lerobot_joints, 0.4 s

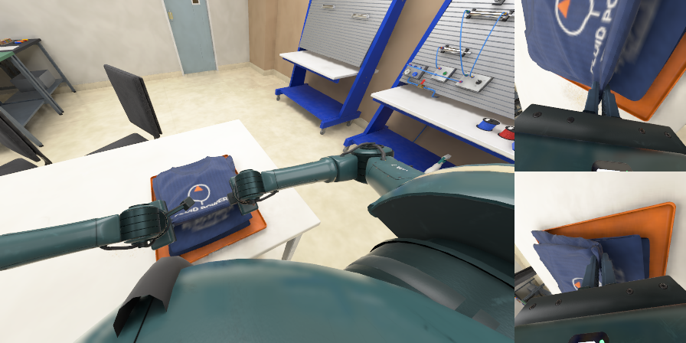R joints 56 40 -84 119 -148 83 170, 434 -124 87, 47 1 -88, -88 0 -47, 7. L joints 79 33 -109 118 -141 75 8, 439 103 91, 49 1 -87, -87 -1 -49, 7. Torso joints 402. Base. Camera 102 -34 580, 62 -30 -72, -43 -90 0
{"right_j1.pos": 55.9, "right_j2.pos": 40.5, "right_j3.pos": -83.9, "right_j4.pos": 119.4, "right_j5.pos": -147.9, "right_j6.pos": 82.5, "right_j7.pos": 169.9, "right_grip.pos": 6, "left_j1.pos": 79.5, "left_j2.pos": 33.4, "left_j3.pos": -109.5, "left_j4.pos": 117.6, "left_j5.pos": -140.7, "left_j6.pos": 74.7, "left_j7.pos": 8.3, "left_grip.pos": 7, "t1.pos": 401.7, "forward.pos": 0.0, "left.pos": 0.0, "turn_left.pos": 0.0}

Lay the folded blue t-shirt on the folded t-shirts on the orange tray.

{"right_j1.pos": 55.1, "right_j2.pos": 41.1, "right_j3.pos": -85.5, "right_j4.pos": 121.0, "right_j5.pos": -149.1, "right_j6.pos": 82.3, "right_j7.pos": 171.7, "right_grip.pos": 5, "left_j1.pos": 78.0, "left_j2.pos": 33.5, "left_j3.pos": -110.2, "left_j4.pos": 118.9, "left_j5.pos": -142.3, "left_j6.pos": 75.3, "left_j7.pos": 10.0, "left_grip.pos": 4, "t1.pos": 401.5, "forward.pos": 0.0, "left.pos": 0.1, "turn_left.pos": 0.0}
